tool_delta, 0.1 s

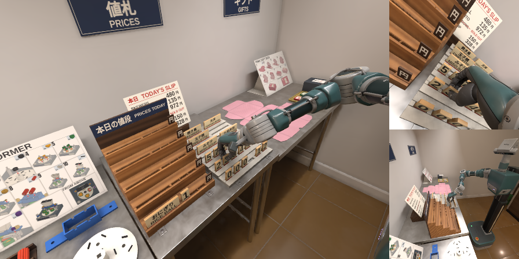R 82 491 546, -7 99 9, -63 -12 77, 4, tips 15 38 124, 24 57 125, 6 57 125, -10 40 65, -21 39 59. Base. Camera 519, -5 54 84, 100 9 0

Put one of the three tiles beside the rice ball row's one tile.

R500501493500500500496t502516494i498493497m499492496r500500497l501500497 B500500500
